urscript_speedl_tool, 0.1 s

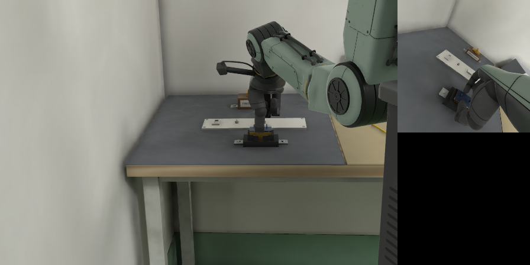R 126 446 1288, -1 100 -3, 13 3 99, 13, tips 22 33 129, 23 77 131, 8 54 78, -13 50 69. Camera 1300, -2 33 95, 100 5 0

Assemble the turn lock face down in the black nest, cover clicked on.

speedl(in_tool([0.000, 0.000, 0.000, 0.00, 0.00, 0.00]), a=5)
rq_move(226)
set_thumb([0.000, -0.010, 0.010])
set_index([0.000, 0.020, 0.000])
set_middle([0.000, 0.000, 0.000])
set_ring([0.000, 0.000, 0.000])
